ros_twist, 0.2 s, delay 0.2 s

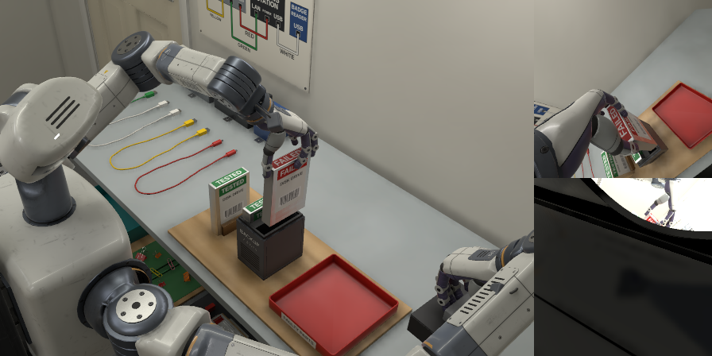R 476 -487 256, 0 0 -100, 0 100 0, 11, tips 15 32 124, 20 58 126, 4 58 125, -13 58 122, -28 54 109. L 475 -87 311, -2 0 -100, -98 17 2, 72, tips 15 -4 126, 21 -68 124, 3 -114 123, -13 -111 120, -27 -93 108. Base. Camera -154 -748 998, 52 59 -62, 76 -65 1

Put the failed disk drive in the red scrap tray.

right_twist: {linear: {x: 0.000, y: 0.000, z: 0.000}, angular: {x: 0.00, y: 0.00, z: 0.00}}
right_gripper: {position: 0.000}
right_thumb: {thumb_x: 0.000, thumb_y: 0.000, thumb_z: 0.000}
right_index: {index_x: 0.000, index_y: 0.000, index_z: 0.000}
right_middle: {middle_x: 0.000, middle_y: 0.000, middle_z: 0.000}
right_ring: {ring_x: 0.000, ring_y: 0.000, ring_z: 0.000}
right_little: {little_x: 0.000, little_y: 0.000, little_z: 0.000}
left_twist: {linear: {x: -0.003, y: -0.201, z: -0.087}, angular: {x: 0.02, y: 0.04, z: 0.04}}
left_gripper: {position: 0.057}
left_thumb: {thumb_x: 0.000, thumb_y: 0.000, thumb_z: 0.000}
left_index: {index_x: 0.000, index_y: 0.000, index_z: 0.000}
left_middle: {middle_x: 0.000, middle_y: 0.000, middle_z: 0.000}
left_ring: {ring_x: 0.000, ring_y: 0.000, ring_z: 0.000}
left_little: {little_x: 0.000, little_y: 0.000, little_z: 0.000}
cmd_vel: {linear: {x: 0.000, y: 0.000}, angular: {z: 0.00}}
